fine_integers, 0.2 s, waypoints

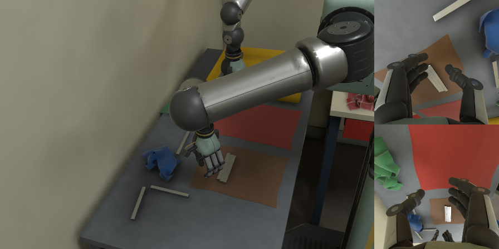R 439 -189 158, 0 1 -100, -100 0 0, 49, tips 0 -34 145, 23 32 146, 0 33 146, -23 33 146. L 436 156 77, 1 -1 -100, 85 -53 1, 35, tips 0 27 145, 23 -26 147, 0 -26 147, -23 -26 147. Base. Camera 96 1051 998, 32 -72 -61, -93 -35 -7
43902,-18857,15794,-22172,22158,122,4915,0,-3427,14477,2303,3245,14630,0,3258,14631,-2303,3259,14631,43648,15571,7727,27373,15226,53,3511,0,2711,14518,2303,-2604,14654,0,-2570,14657,-2303,-2558,14659,0,0,0

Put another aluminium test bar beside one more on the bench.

43919,-18845,15790,-22177,22163,113,4920,0,-3433,14488,2303,3282,14636,0,3295,14637,-2303,3296,14637,44813,18148,7727,28428,13157,27,3557,0,2747,14534,2303,-2626,14650,0,-2591,14653,-2303,-2579,14655,-25,6,0
